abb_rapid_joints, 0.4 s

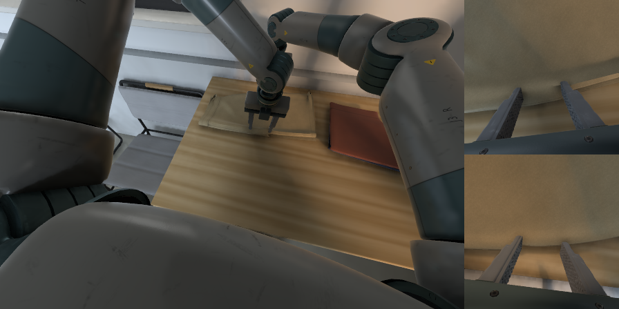R joints 97 -4 -110 49 -77 73 -134, 776 56 37, 14 2 -99, -8 100 1, 66. L joints 118 12 -127 117 -90 55 105, 542 36 34, 21 2 -98, 8 -100 0, 66. Torso joints 592. Base. Camera 121 21 501, 49 15 -86, 30 -95 0
T_ROB_R: MoveAbsJ [96.9,-3.6,-109.9,49.0,-77.3,73.3,-133.8], vmax, fine, tool0;
T_ROB_R: g_MoveTo 65.6;
T_ROB_L: MoveAbsJ [117.8,11.9,-126.9,116.8,-90.3,54.6,104.6], vmax, fine, tool0;
T_ROB_L: g_MoveTo 66.1;
Set_torso [592.0];
Set_base [0.0,0.0,0.0];

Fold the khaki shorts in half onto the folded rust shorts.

T_ROB_R: MoveAbsJ [96.3,-4.0,-110.3,48.6,-77.7,73.1,-133.7], vmax, fine, tool0;
T_ROB_L: MoveAbsJ [117.6,11.9,-127.0,116.6,-90.5,54.5,104.5], vmax, fine, tool0;
Set_base [-0.2,0.0,0.0];
